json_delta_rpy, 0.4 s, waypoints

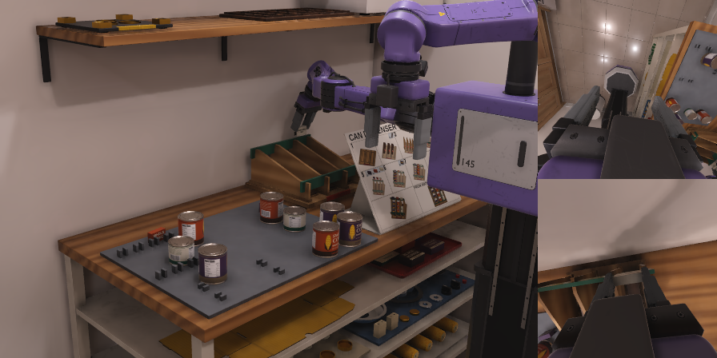R -183 -874 1062, 1 -41 -91, -100 -1 -1, 49. L 489 -17 1289, 0 0 -100, 0 -100 0, 94. Base. Camera 1445 635 1599, -66 -68 -31, -72 70 1

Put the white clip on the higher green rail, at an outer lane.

{"right": {"position": {"x": 0.3, "y": -1.5, "z": -11.2}, "rotation": {"roll": -0.5, "pitch": 0.5, "yaw": 0.0}, "grip": 0.41}, "left": {"position": {"x": 0.2, "y": 0.1, "z": -0.1}}}
